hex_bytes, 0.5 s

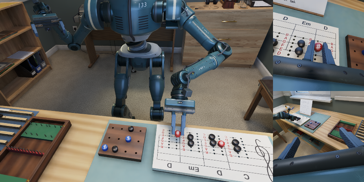R -425 250 784, 47 31 -83, -85 -10 -51, 110. L 123 513 379, -15 58 -80, -98 0 18, 21. Base. Camera 1349, -4 63 78, 100 6 0

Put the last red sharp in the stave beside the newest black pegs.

80080080080080080000071C7FB8B2800800800FF7800800800
